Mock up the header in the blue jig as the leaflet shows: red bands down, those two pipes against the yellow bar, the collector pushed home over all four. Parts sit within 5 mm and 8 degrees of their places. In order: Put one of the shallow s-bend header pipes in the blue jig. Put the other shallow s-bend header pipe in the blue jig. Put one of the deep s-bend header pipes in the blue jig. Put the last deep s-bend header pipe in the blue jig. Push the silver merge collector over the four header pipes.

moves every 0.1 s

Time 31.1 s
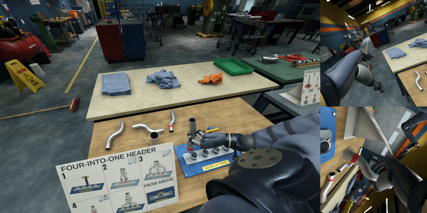C541 R542621338447525581416498446025t515527624i524568625m506567625r490543556l478542551e618536294 L363531298516586548529542414096t515512623i521394624m504394625r487393622l472396602e368573223 E468542

R546497492505499510500
R543500495504499508500
R537503500504499507500
R532505503504500506500
R526505505503500504500
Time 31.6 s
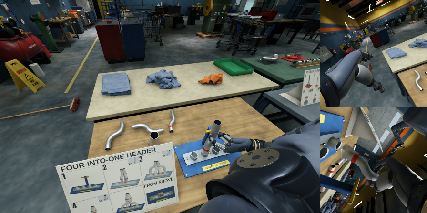C541 R563620335443512582418491444025t515527624i524568625m506567625r490543556l478542551e617538296 L363531298516586548529542414096t515512623i521394624m504394625r487393622l472396602e368573223 E468542

R521504505503500503500t505538483i497478492m500481492
R512503503
hold
hold
hold
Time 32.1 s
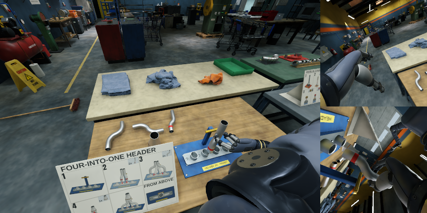C541 R571622336443507582418490444025t516527624i524568625m507567625r490543556l478542551e617541297 L363531298516586548529542414096t515512623i521394624m504394625r487393622l472396602e368573223 E468542

R498506503501501501500
R498512506501501502500
R498513506501501502500
R499512504501501501500
R499510502
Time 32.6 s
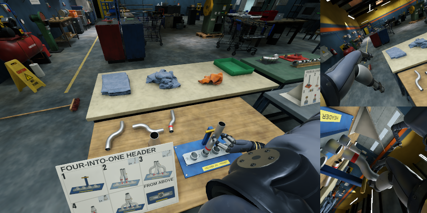C541 R570627339444504583417489445025t516527624i524568625m507567625r490543556l478542551e616548301 L363531298516586548529542414096t515512623i521394624m504394625r487393622l472396602e368573223 E468542

R499507501
R499504501
R500501500500500501500
hold
hold
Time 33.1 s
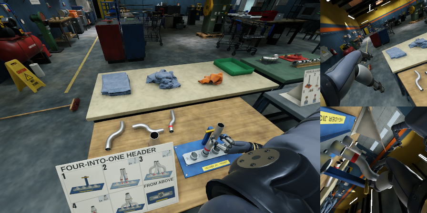C541 R570630339444503583418488445025t516527624i524568625m507567625r490543556l478542551e616550303 L363531298516586548529542414096t515512623i521394624m504394625r487393622l472396602e368573223 E468542

hold
R500500499
R500501498
R499502498
R499502499
R500503500
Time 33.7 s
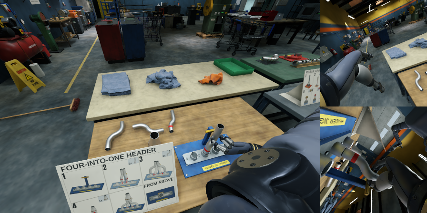C541 R570631339444503583418488445025t516527624i524568625m507567625r490543556l478542551e615551303 L363531298516586548529542414096t515512623i521394624m504394625r487393622l472396602e368573223 E468542

R501504500
R500505500
R500505500
R500505500
R500505500
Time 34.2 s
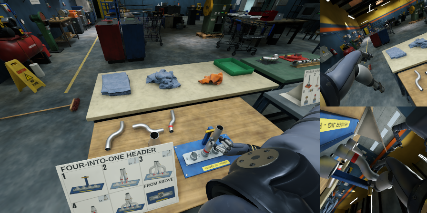C541 R570634339444503583418488445025t516527624i524568625m507567625r490543556l478542551e615554304 L363531298516586548529542414096t515512623i521394624m504394625r487393622l472396602e368573223 E468542

R500505500
R500505500
R500505499
R500505499
R500505500
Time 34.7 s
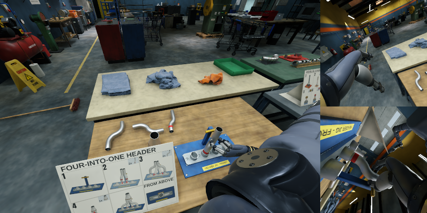C541 R570637339444503583418488445025t516527624i524568625m507567625r490543556l478542551e614557306 L363531298516586548529542414096t515512623i521394624m504394625r487393622l472396602e368573223 E468542

R500505500
R500505500
R500505500500501499500
R500505499
R500504499
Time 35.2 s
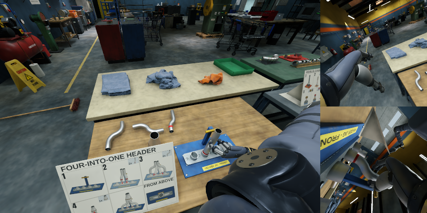C541 R570640339445504583417489445025t516527624i524568625m507567625r490543556l478542551e613560307 L363531298516586548529542414096t515512623i521394624m504394625r487393622l472396602e368573223 E468542

R500502500
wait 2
Rt502521494i499488497m499490497
R500500500t501500500i500499500m500499500
Rt500499500i500501500m500501500
Rt500498500i500503500m500503500
Rt500498500i500504500m500504500
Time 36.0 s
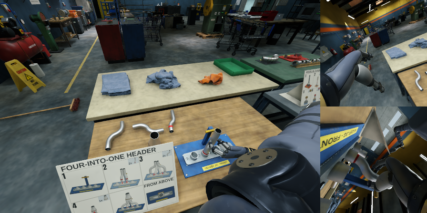C541 R570640339445504583417489445031t516524624i524570626m507570625r490543556l478542551e613560307 L363531298516586548529542414096t515512623i521394624m504394625r487393622l472396602e368573223 E468542

R501499498t500492500i500508500m500508500r500499502l500499501
R508499488i500506500m500506500r500497503l501498505
R515498478499500500500t499495500i500503500r500498506l500499504
R515491475495502498500r500499504l501498504
R510482478491505495500r500500503l501499504
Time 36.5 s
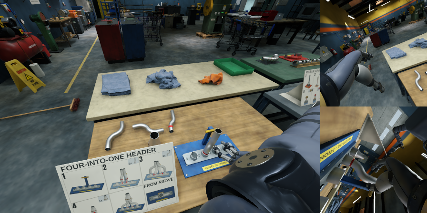C541 R575637330447509584415488448045t515517624i524576626m507576625r490540561l478539556e614557305 L363531298516586548529542414096t515512623i521394624m504394625r487393622l472396602e368573223 E468542

R504476485488506492500t500501500r500500502l501499504
R498473493487506492500r500500502e508448473
R496473497486506492500r500500502
R496473497486507492500r500500502
R496474497486507492500r500500502
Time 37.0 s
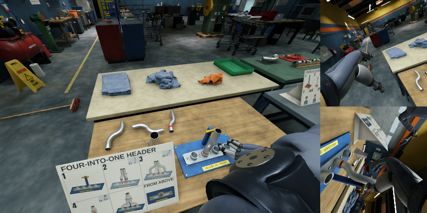C541 R575626327460536585408490461044t515517624i524576626m507576625r490540564l479539559e617530292 L363531298516586548529542414096t515512623i521394624m504394625r487393622l472396602e368573223 E468542

R495474497486506492500
R495473497486506492500
R496474498487507493500
R496476498488506493500
R496480499488505493500
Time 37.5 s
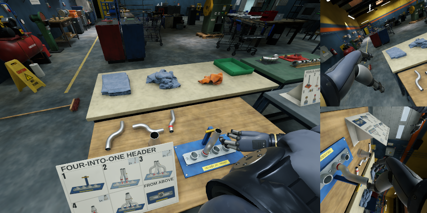C541 R573611325480563575403497476044t515517624i524576626m507576625r490540566l479539559e606504284 L363531298516586548529542414096t515512623i521394624m504394625r487393622l472396602e368573223 E468542

R495488504490505495500
R495497510493504496500
R496506513496502498500
R498511513
R499508508
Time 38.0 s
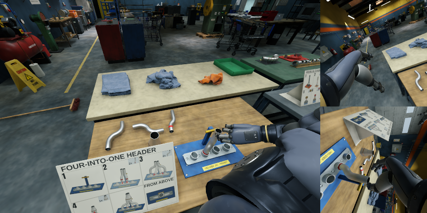C541 R571613330486571569402499481044t515517624i524576626m507576625r490540566l479539559e601500286 L363531298516586548529542414096t515512623i521394624m504394625r487393622l472396602e368573223 E468542

hold
hold
hold
R500506508500501500500t500498500i500502500m499502500
R500513516500502501500
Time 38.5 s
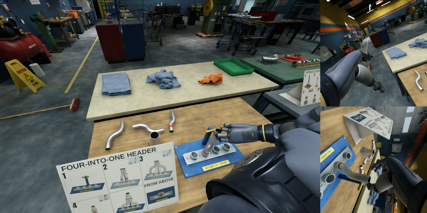C541 R571615333487571569402499482045t515517624i524577626m506577625r490540566l479539559e603502287 L363531298516586548529542414096t515512623i521394624m504394625r487393622l472396602e368573224 E468542

R500516518
R499514515
R498511511
R498508508500501500500
R498505504
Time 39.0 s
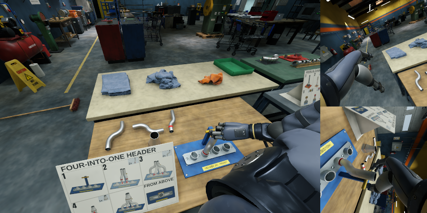C541 R571621339487571569401498484047t515516624i524578626m506578625r490540566l479539559e607510291 L363531298516586548529542414096t515512623i521394624m504394625r487393622l472396602e368573223 E468542

hold
hold
hold
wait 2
R501500500
hold
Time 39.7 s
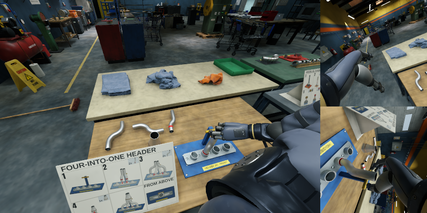C541 R571621339487571569401498484047t515516624i524578626m506578625r490540566l479539559e607510291 L363531298516586548529542414096t515512623i521394624m504394625r487393622l472396602e368573223 E468542

hold
hold
Rt500506500i500494500m500495500
hold
Ri500494500m500495500
Rt500504500i500494500m500495500
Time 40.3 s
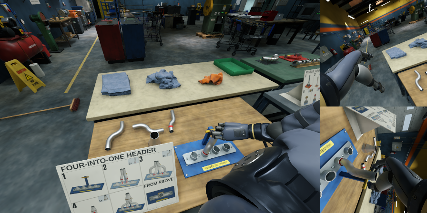C541 R571622339487571569401498484036t515521624i524572626m506573625r490540566l479539559e607510291 L363531298516586548529542414096t515512623i521394624m504394625r487393622l472396602e368573223 E468542

Rt500504500i500494500m500495500
Rt500504500i500496500m500495500
Rt500504500i500500499m500495500
Rt500505500m501495500
Rt500501500i500497500m501500500
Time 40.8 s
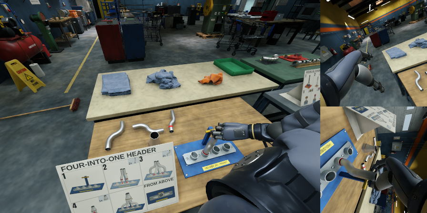C541 R571621339487571569401498484027t515526625i524570625m506567626r490540566l479539559e607510291 L363531298516586548529542414096t515512623i521394624m504394625r487393622l472396602e368573223 E468542

Rt501515496i499489498m500493497r500500499l500501499
Rt503530488i498482495m499486493r500500497l500500498
Rt504540482i497477492m499480491l501500497
Rt504538482r500500497l501501497
Rt504538482i496476492m499480491r500500497l501501497
